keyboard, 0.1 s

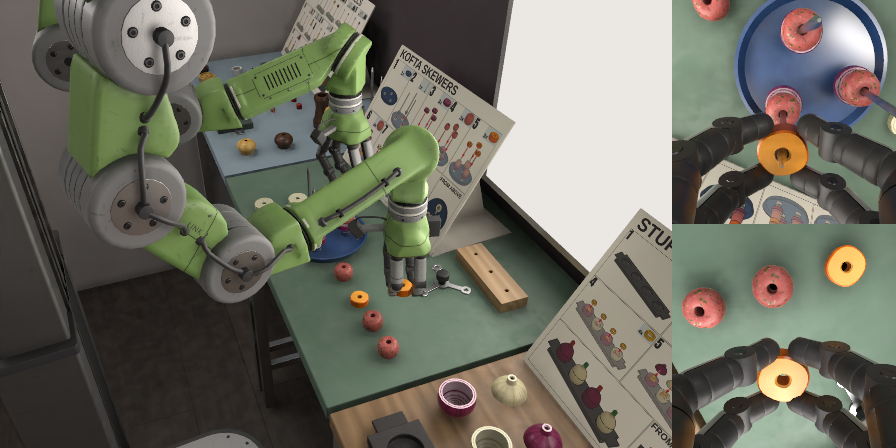R 105 710 788, 1 100 0, -9 0 100, 4, tips 19 -10 145, 18 11 145, -18 9 144, -18 -11 145. L 14 654 1034, 0 100 0, -77 1 64, 14, tips 19 15 146, 18 -14 146, -18 -14 146, -18 12 145. Base. Camera 795, 0 59 80, 100 1 0

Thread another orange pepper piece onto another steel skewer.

R> a12 r12 w20 x4 L> a12 r11 w17 z19 thumb 0 6 1 index 0 -8 0 middle 0 -7 0 ring 0 8 1
